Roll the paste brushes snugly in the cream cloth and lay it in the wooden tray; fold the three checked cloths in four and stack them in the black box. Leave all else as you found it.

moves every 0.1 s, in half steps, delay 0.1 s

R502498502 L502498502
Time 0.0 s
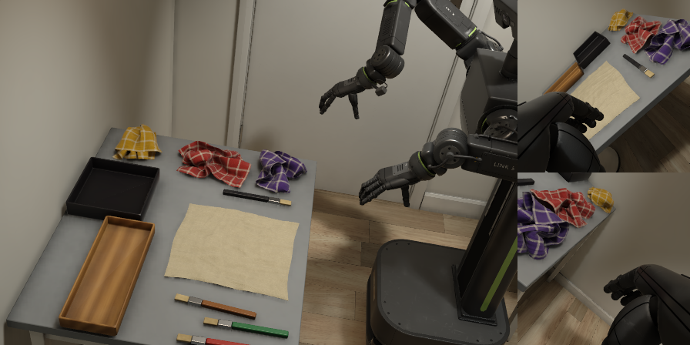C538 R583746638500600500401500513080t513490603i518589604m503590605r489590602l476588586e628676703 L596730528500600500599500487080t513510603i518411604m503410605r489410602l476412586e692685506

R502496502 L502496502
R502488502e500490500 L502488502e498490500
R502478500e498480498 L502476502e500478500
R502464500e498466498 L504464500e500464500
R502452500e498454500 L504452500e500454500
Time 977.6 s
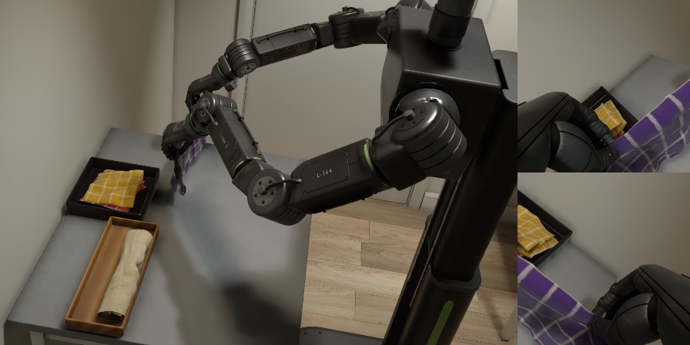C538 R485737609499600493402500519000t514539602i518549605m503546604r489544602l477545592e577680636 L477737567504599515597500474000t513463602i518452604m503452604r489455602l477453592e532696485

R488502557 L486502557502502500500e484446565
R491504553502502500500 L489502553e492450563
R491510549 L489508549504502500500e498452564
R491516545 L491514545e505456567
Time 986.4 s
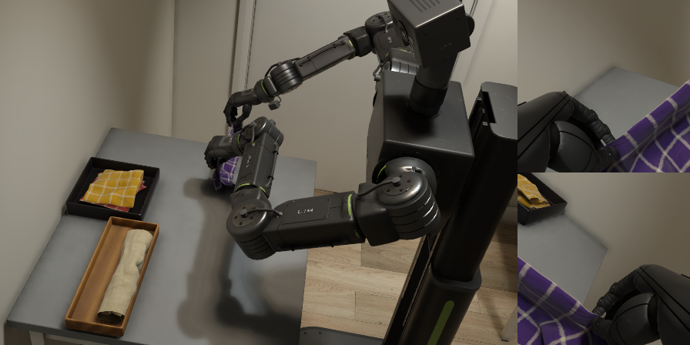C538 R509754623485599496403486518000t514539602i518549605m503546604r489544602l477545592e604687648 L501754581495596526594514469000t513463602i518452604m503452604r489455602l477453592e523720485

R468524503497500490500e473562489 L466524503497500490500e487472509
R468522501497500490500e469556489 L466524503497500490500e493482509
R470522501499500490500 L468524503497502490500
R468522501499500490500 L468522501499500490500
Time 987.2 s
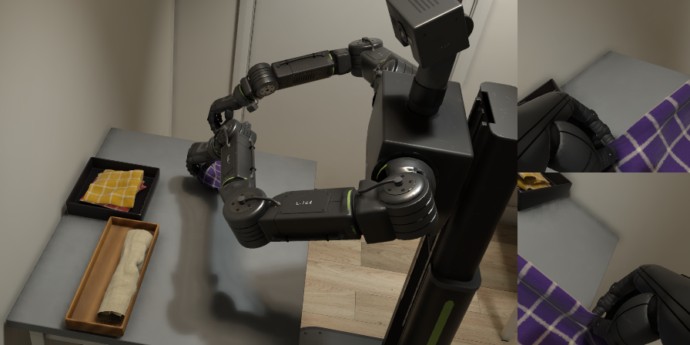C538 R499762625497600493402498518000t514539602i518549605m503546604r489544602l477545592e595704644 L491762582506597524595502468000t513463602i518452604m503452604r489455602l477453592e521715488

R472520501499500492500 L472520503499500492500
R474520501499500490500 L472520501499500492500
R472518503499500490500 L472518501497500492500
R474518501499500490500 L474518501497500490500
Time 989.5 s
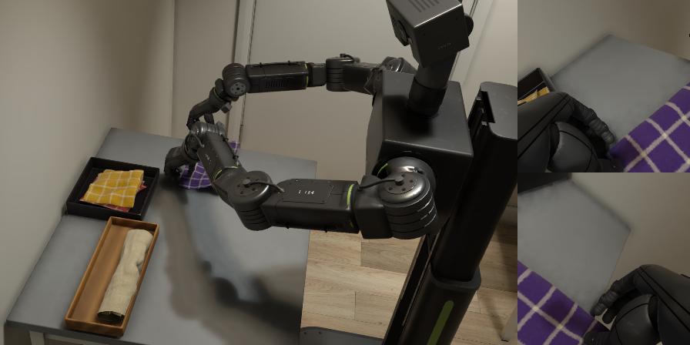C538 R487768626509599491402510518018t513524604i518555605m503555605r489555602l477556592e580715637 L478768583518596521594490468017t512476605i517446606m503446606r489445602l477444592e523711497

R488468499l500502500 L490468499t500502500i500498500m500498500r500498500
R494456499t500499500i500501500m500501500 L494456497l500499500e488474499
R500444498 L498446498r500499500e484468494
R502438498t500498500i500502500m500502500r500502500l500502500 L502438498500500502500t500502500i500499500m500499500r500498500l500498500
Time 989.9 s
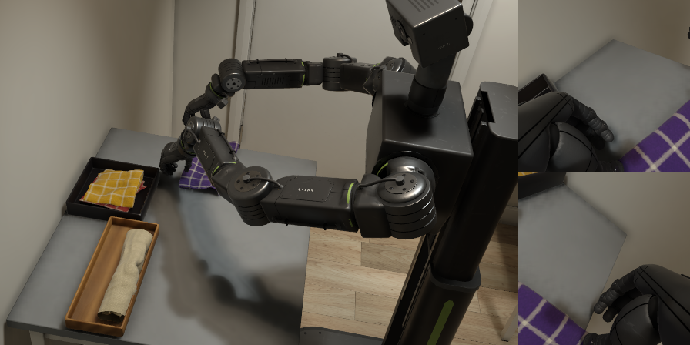C538 R484764627509599491402510518022t512522605i518557605m503557605r489557602l477559592e578714637 L476764584518596521594490468021t512478605i517444606m503444606r489443602l477442592e522709498

R508440503501494508500 L507438495501502508500i500499500m500499500
R513444509502486516500t500498500i500502500m500502500r500502500l500502500 L511442491504502517500i500498500m500499500
R526452519504480524500t500498500i500502500m500502500r500502500l500502500 L514444485506504523500t501502500m500498500r500499500l499499500
R535454528503478528500t500498500i500502500m500502500r500502500 L520448482507504527500r500499500l499499500
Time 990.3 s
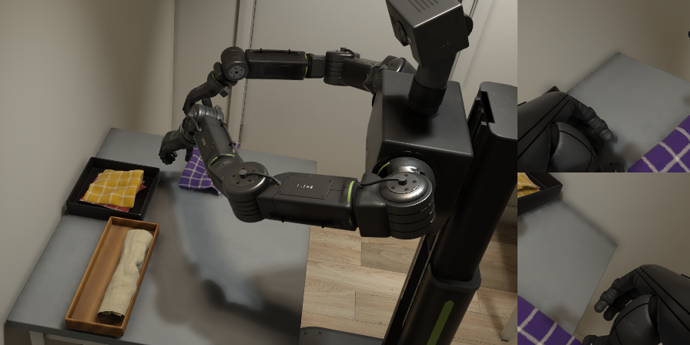C538 R485755627506599492402507516025t512521605i518559605m503559605r489559602l477561592e580710639 L476755584514597522594493468024t512479605i517442606m503443606r489441602l477440592e519705495

R545458533503476528500t500497500i500502500m500502500r500503500l500503500 L524450476507504529500t500502500i500498500m500498500r500498500l500498500
R549462537503476528500i500502500m500502500 L527454475507504529500
R551470535503476528500t500497500i500503500m500503500r500503500l500503500 L527456473507506527500t500502500i500498500m500498500r500498500l500498500
R551478531501476528500m500502500 L525460472507506527500e486492454
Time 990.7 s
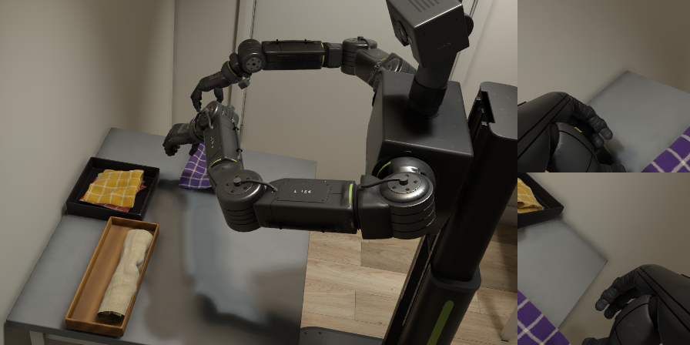C538 R490749632491599494400492503030t512518605i518561605m503561605r489562602l476564592e591703644 L479747581500597525594509466028t513481605i517440606m503440606r489440602l477438592e516704486

R550486523499472530500t500497500i500503500m500503500r500503500l500503500 L525464474508506523500t500502500i500499500m500498500r500499500l500498500
R546492519495470530500 L524466476506506519500i500499500r500499500
R543496516493472527500t501497500i500503500m500503500r500503500l500503500 L522470478507506515500i500498500r500499500
R538498518493476525500 L520474482505506513500t500501500l500499500
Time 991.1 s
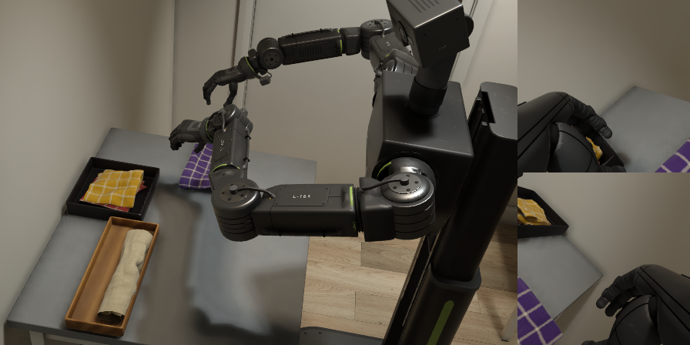C538 R497746636477597490404476488037t512515605i518564605m503564605r489565602l476567592e601690648 L482741577488595529590523464032t512483605i518439606m503438606r489438602l477436592e514703479

R530498517496482522500r500501500 L516480483505506511500
R519498514498490516500t500499500 L511486489
hold
hold
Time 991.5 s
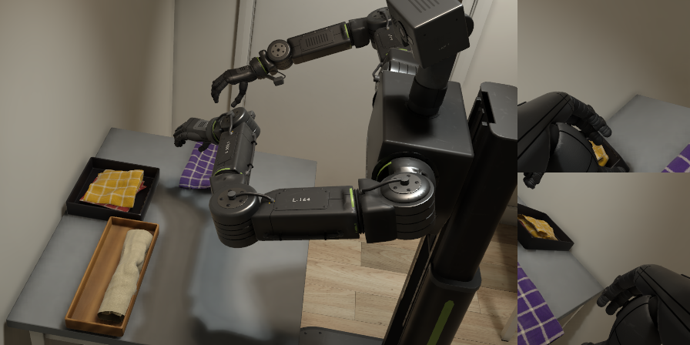C538 R502746639467593484409464478041t513513605i518566605m503566606r489567602l476568592e604683648 L485738575483593532588529461033t512484605i518437606m503438606r489438602l477435592e513703475

hold
R504496498e500500500
Re492486501 L502498498500500502500e500498502
R505496488495492508500t500498500i500501500m500501500r500501500l501501499e508530501 L505494494502502504500t500501500m500499500r500499500l500499500
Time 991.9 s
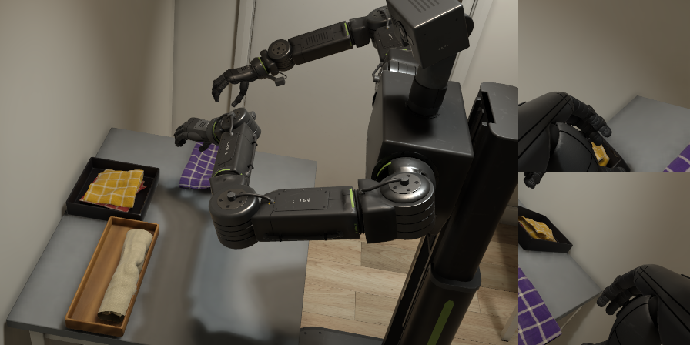C538 R502746639466593484410463477041t513513605i518566605m503566606r489567602l476568592e604683648 L485737575483593532587530461033t512484605i518437606m503438606r489438602l477435592e513703475

R520498498495484514500e541590488 L511488489503504506500
R537500512494480520500t500497500i500502500m500502500r500503500l500503500e563630476 L516482485505506511500t500502500i500499500m500498500r500498500
R554502525495476526500m500502500l500502500 L522478482505506513500
R558504524493474527500t500497500i500503500m500503500r500503500l500502500 L524476480507508515500i500498500l500499500
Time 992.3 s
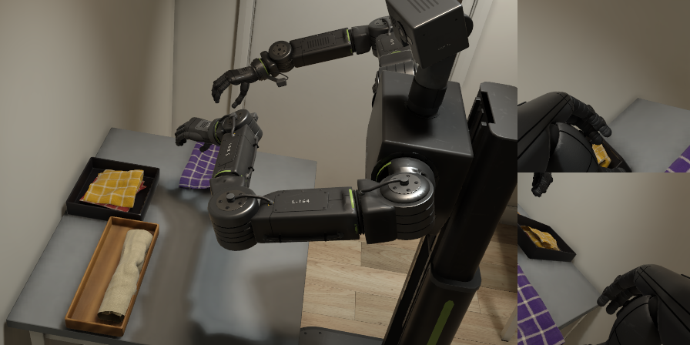C538 R503746638462590479414457472044t513511605i518567605m503568606r489568602l477570592e608692647 L486736574480592533586533460035t512485605i518437606m503437606r489436602l477435592e513703473

R555504514493470531500 L526478478506508517500r500499500
R552504507491468531500t500497500i500503500m500503500r500503500l500503500 L524482476506508517500t500501500m500499500r500499500l500498500
R552506503491468531500 L524484478507508515500
R548506501491470529500e497570466 L524486480507506513500
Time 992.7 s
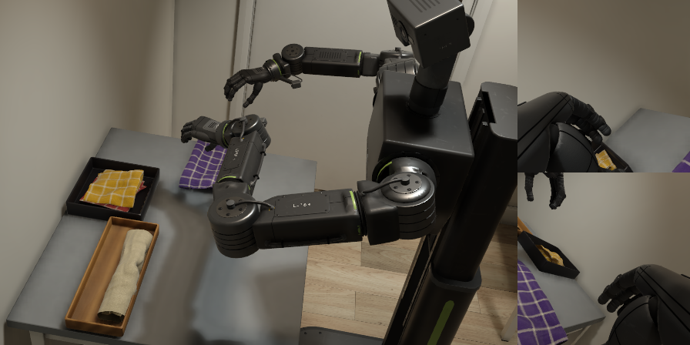C538 R511746641452582469427443462050t513508605i518570605m503571605r489571602l477573592e616710641 L489733571474589537581541458038t512486605i518435606m503436606r489435602l477433592e513703468

R532504499494478521500e495550473 L518490486
L511494491501502506500
R506498497
hold
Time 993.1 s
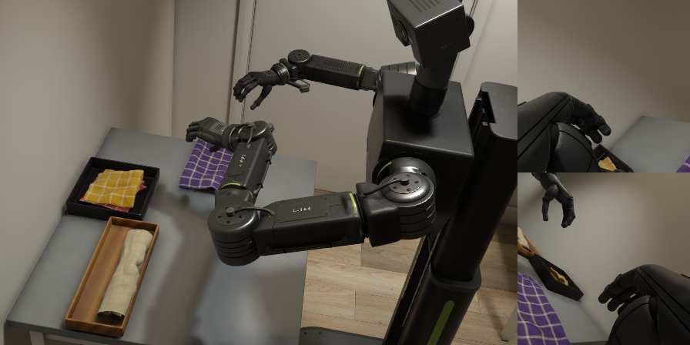C538 R517747642447574460440433455052t513507605i518572605m503572605r489573602l477574592e616719636 L492731569470586540577547457038t512486605i518435606m503435606r489435602l477432592e513704465

hold
hold
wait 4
R497516492498500504500t500499500i500501500m500501500r500501500l500501500
R491534487495498506500t500498500i500502500m500502500r500502500l501500500
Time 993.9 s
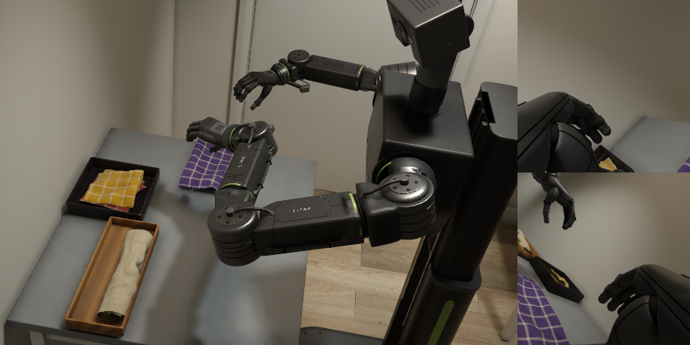C538 R517747642447574459441433455052t513507605i518572605m503572605r489573602l477574592e616719636 L492731569470586540577547456038t512486605i518435606m503435606r489435602l477432592e513704465

R486548482493498507500l500501500
R484554482493496509500t500498500i500502500m500502500r500502500l500502499
R484556482493498509500
R484556482493496511500t500498500i500502500m500502500r500502500
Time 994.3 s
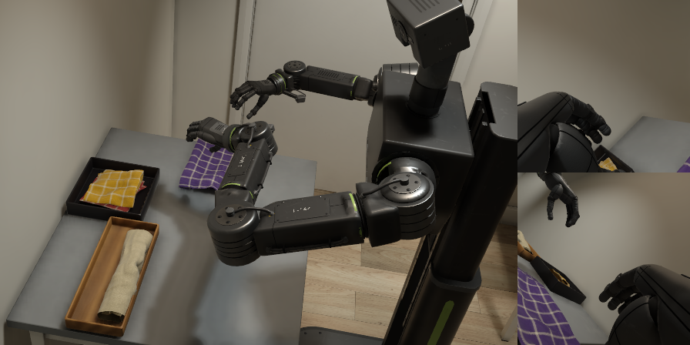C538 R515755639444570456445429457056t513505605i518574605m503574605r489575602l477576591e612724634 L492731569470586540577547456038t512486605i518435606m503435606r489435602l477432592e513704465

R484556482493498509500
R484556480493496509500t500498500i500502500m500502500r500502500l499504499
R484556480493498509500
R484556480493496509500t500498500i499502500m500502500l499504498
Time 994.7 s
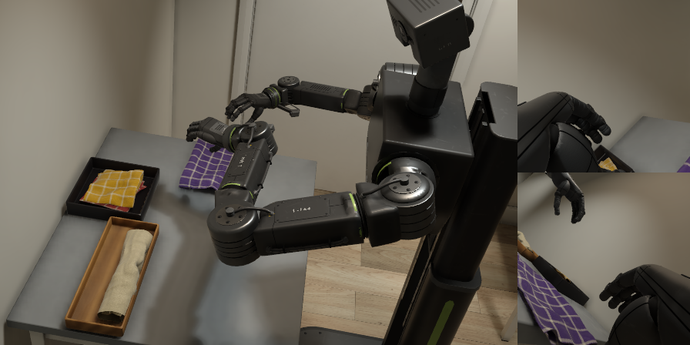C538 R512762637442566452449425459060t512503605i518576605m503576605r489577602l477575592e606731629 L492731569470586540577547456038t512486605i518435606m503435606r489435602l477432592e513704465

R484558482493498509500r500501500
R484554482493496509500i500501500
R487540487495498508500
hold
